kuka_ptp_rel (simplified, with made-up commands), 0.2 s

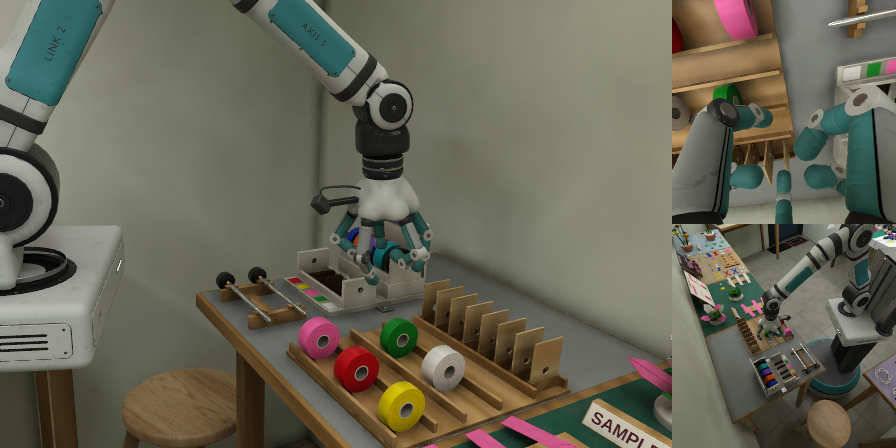R joints -10 18 111 2 46 -37, 559 98 105, 8 4 -100, 69 72 8, 60, tips 0 -32 145, 25 -8 109, 16 22 109, -33 45 147, -26 -9 108. Torso joints 593. Base. Camera 300 -808 448, 19 94 -28, 98 -18 4

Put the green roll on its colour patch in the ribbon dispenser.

PTP_REL {A1 4.68, A2 -0.79, A3 2.09, A4 0.59, A5 -1.18, A6 -5.10}
